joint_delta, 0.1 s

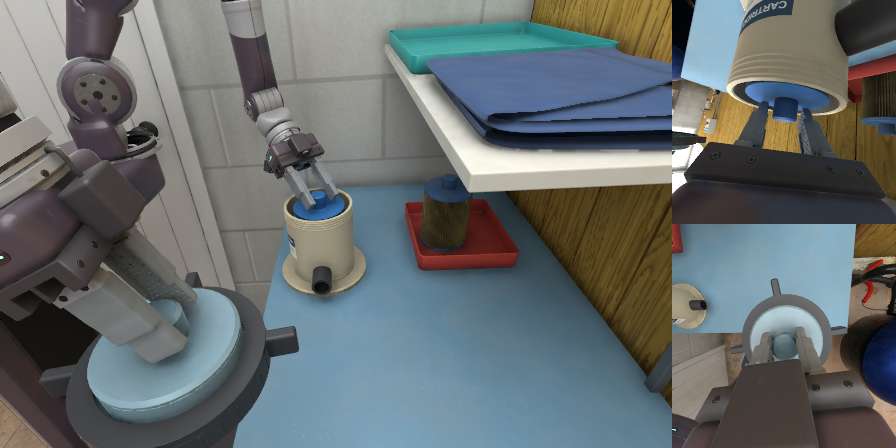R joints -7 0 30 102 19 29 -40, 466 -105 1130, 33 20 -92, 53 -85 1, 35. L joints 50 22 38 116 -81 -50 4, 384 310 996, 68 -37 -64, 48 88 0, 43. Torso joints 788. Base. Camera 671 -225 1333, -36 75 -55, 92 40 -6

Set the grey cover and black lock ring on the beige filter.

R500498499501499501501490 L500500501500501500498517 B500500500
